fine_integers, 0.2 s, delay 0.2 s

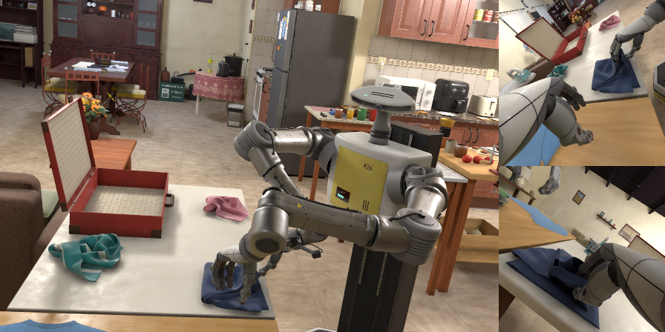R 525 1 42, 43 -16 -89, 83 -31 46, 19, tips 16 33 134, 25 68 135, 7 68 135, -12 68 131. L 734 202 151, 0 0 -100, -2 100 0, 52, tips 13 -17 134, 25 -85 136, 6 -85 135, -12 -85 131. Base. Camera 1338 996 762, -58 -76 -29, -81 57 11
52508,74,4166,22397,15489,3774,1850,1569,3298,13388,2471,6768,13500,675,6769,13510,-1152,6813,13125,73443,20166,15101,-341,31394,-31,5172,1302,-1696,13445,2483,-8456,13581,607,-8520,13526,-1153,-8531,13129,0,0,0

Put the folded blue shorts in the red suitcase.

52074,288,3970,22796,15778,3339,2519,1469,2995,13382,2472,7126,13496,676,7192,13509,-1153,7256,13126,73436,20177,15103,-341,31393,-30,5165,1248,-1678,13441,2480,-8476,13582,604,-8528,13522,-1149,-8551,13131,-5,-1,4
